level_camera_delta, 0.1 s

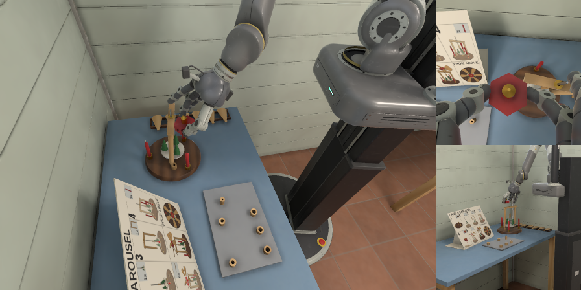R -67 462 482, -55 81 -20, -29 4 96, 49, tips 0 -38 175, 30 98 176, 0 35 178, -30 94 176. Base. Camera 774, 5 76 65, 100 -6 0

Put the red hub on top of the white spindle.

R474473535502518504485t500526492i500500500m500463486r500500500 B500500500
